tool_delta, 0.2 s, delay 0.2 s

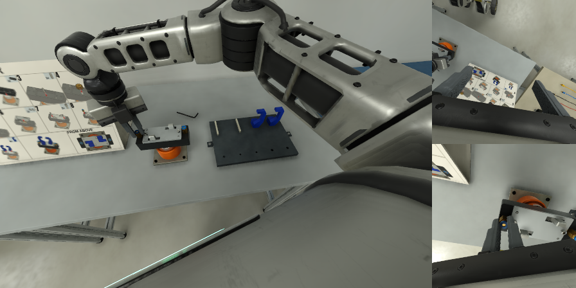R -237 329 281, 0 100 0, 84 0 55, 13. L -472 -37 36, 0 100 0, -92 0 -39, 110. Base. Head -23 54. Camera 458, 0 81 58, 100 0 0

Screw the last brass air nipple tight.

R500500500500500608487 L500500500 E501499
